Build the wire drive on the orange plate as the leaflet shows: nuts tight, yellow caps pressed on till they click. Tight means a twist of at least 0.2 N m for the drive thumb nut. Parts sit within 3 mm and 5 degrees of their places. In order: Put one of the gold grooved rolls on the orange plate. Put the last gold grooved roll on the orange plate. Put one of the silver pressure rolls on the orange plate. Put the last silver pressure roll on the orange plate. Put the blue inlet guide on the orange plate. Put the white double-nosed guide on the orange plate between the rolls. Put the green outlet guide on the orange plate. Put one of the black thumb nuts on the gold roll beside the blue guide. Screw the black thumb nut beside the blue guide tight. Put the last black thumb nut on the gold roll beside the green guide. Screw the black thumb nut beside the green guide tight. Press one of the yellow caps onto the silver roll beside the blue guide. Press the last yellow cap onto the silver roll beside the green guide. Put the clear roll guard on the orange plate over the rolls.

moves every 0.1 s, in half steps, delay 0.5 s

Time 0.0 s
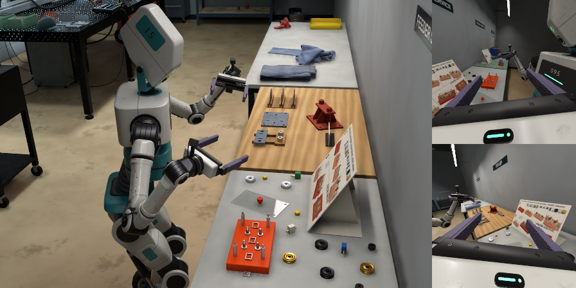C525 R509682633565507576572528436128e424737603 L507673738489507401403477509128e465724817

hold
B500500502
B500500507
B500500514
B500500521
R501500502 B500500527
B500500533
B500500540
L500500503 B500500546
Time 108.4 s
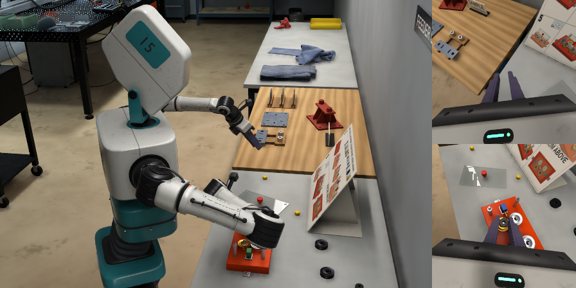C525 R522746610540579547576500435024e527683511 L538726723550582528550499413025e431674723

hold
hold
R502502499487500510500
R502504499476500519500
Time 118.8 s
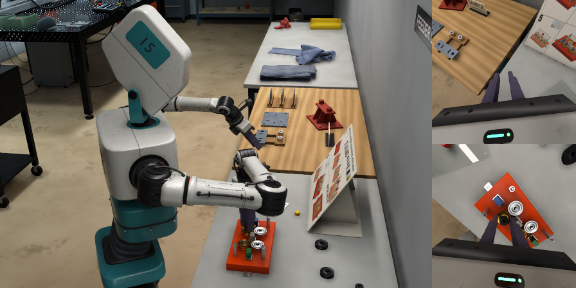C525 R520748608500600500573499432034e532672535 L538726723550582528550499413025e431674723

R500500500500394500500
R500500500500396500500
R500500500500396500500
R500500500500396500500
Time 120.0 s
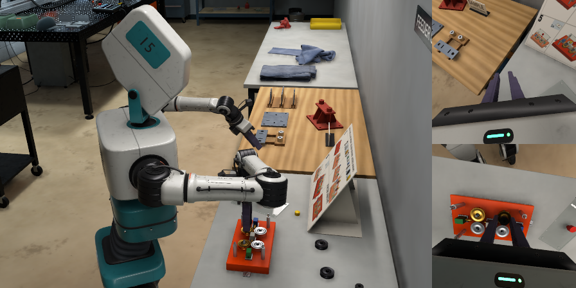C525 R520748608500600499500501600034e533667536 L538726723550582528550499413025e431674723

R498500501498396501500
R500500500500420500500 L500500500
R500500500500462500500
hold
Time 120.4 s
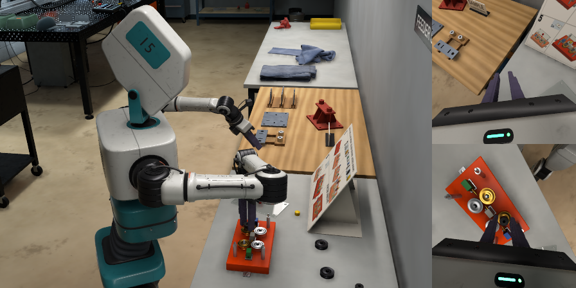C525 R521748608500600500427500569034e533665536 L538726723550582528550499413025e431674723

hold
hold
hold
R502502499
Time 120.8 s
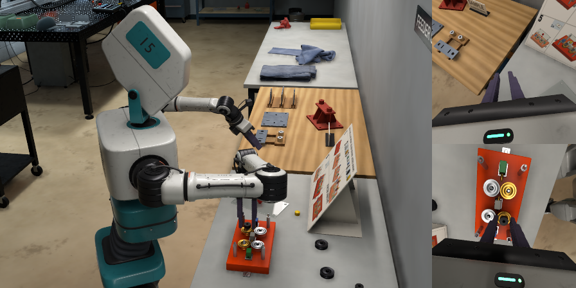C525 R520748608500600499400500510034e533664536 L538726723550582528550499413025e431674723

hold
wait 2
R500500500500500500466
hold
hold
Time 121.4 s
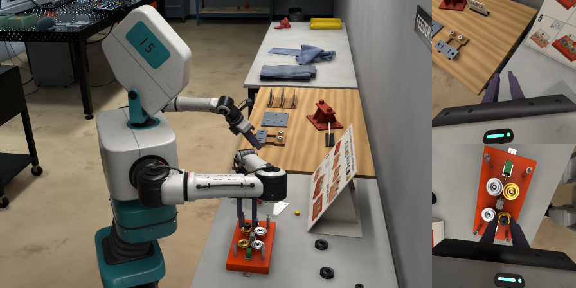C525 R521749608500600499400500509034e533665536 L538726723550582528550499413025e431674723

hold
hold
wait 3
R500500500500524500500
R500500500500566500500
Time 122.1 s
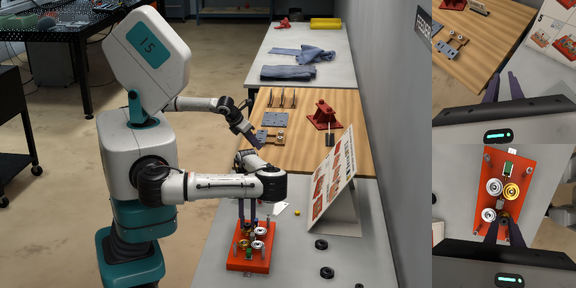C525 R520749608500600499400500508024e533665536 L538726723550582528550499413025e431674723

R500500500500596500500
R500500500500604500500
R502500499500604500500
R502500499499604498500
R502500499499604498500
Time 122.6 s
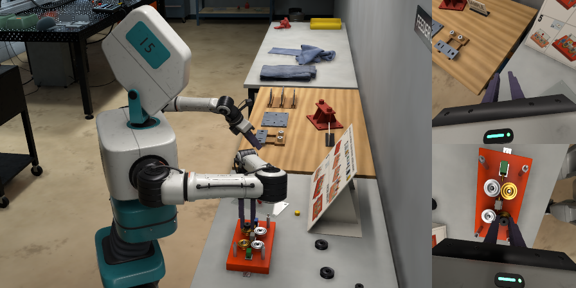C525 R520749608500600499409500541024e533665536 L538726723550582528550499413025e431674723

R502500499499606498500e500500500
R502500499499606498500
R502500499499604498500
R502500499499604498500
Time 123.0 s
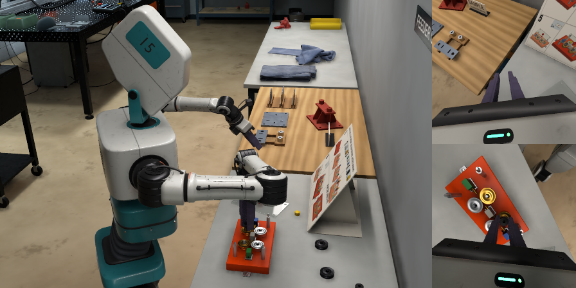C525 R520749608499600500467500594024e533667536 L538726723550582528550499413025e431674723

R502500499499604498500
R502500499499604498500
R500500497499606498500
R500500497499606498500
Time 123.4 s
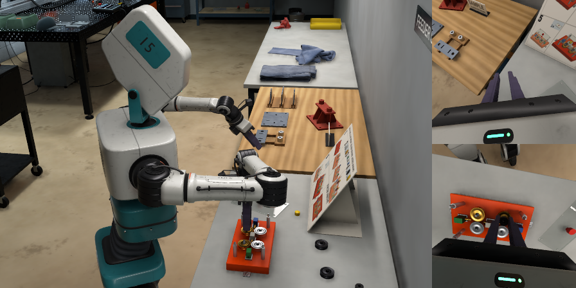C525 R520749608499600500536500593024e533668535 L538726723550582528550499413025e431674723

R500500497497604500500e500502503
R500500497497604500500
R500500497497604500500
R500500497500604500500
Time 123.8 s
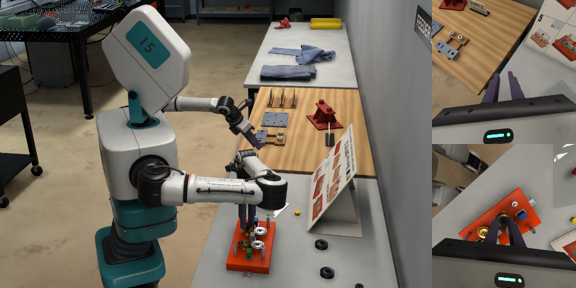C525 R520749608500600500593500538024e533670535 L538726723550582528550499413025e431674723

R500498497500606500500
R500498497498606501500
R500498497498604501500
R499498498498604501500
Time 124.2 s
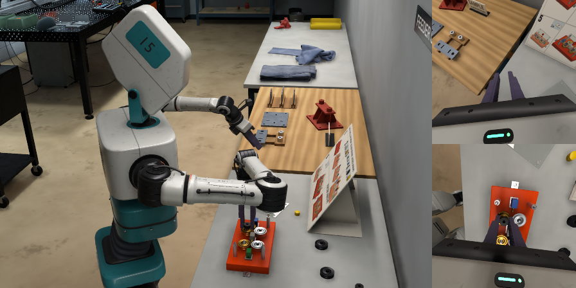C525 R520749608500600500591500460024e532672535 L538726723550582528550499413025e431674723

R499498498498604501500
R499498498500604500500e498506501
R499498498500606500500
R499498498498606501500
